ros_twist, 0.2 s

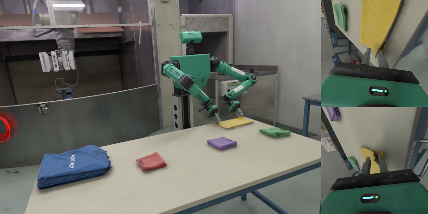R 477 -30 836, 75 -1 -66, -66 1 -75, 24. L 480 207 836, 75 -1 -66, -66 1 -75, 24. Base. Camera 1783 -1113 1383, -89 40 -23, 43 90 -7

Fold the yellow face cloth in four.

right_twist: {linear: {x: -0.063, y: -0.001, z: 0.046}, angular: {x: 0.01, y: 0.20, z: 0.00}}
right_gripper: {position: 0.024}
left_twist: {linear: {x: -0.068, y: 0.004, z: 0.057}, angular: {x: 0.01, y: 0.25, z: 0.00}}
left_gripper: {position: 0.024}
cmd_vel: {linear: {x: 0.000, y: 0.000}, angular: {z: 0.00}}
